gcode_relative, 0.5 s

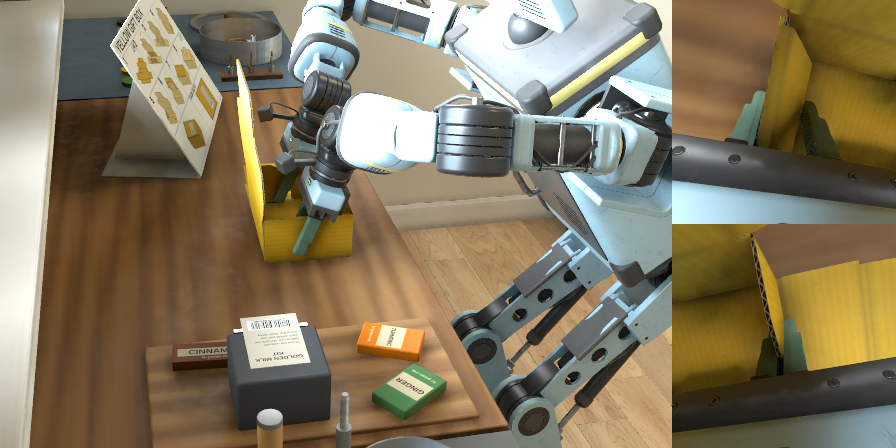R 539 -135 18, 40 -3 -92, -6 -100 0, 3. L 553 60 28, 38 -3 -93, -9 -100 -1, 39. Base. Camera 898 1408 823, -25 -84 -48, -96 28 2

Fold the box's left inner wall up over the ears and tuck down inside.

T1 G91 G1 X0.0 Y0.0 Z0.0 A0.0 B0.0 C0.0 S0.0
T2 G91 G1 X0.4 Y14.9 Z7.7 A0.2 B0.0 C0.3 S14.4
